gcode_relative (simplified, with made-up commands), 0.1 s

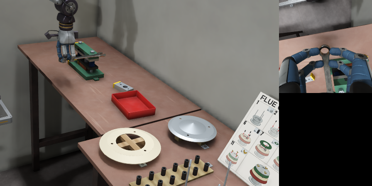R 691 29 973, 1 1 -100, 16 99 1, 21, tips 19 -20 131, 18 17 129, -18 15 131, -18 -12 131. Camera 25 -1435 1650, 54 71 -45, 83 -55 10

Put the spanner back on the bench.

G91 G1 X0.8 Y-2.7 Z-5.8 A0.0 B0.0 C-6.0 S6.2
M100 (ring) 0.0 1.2 -1.6
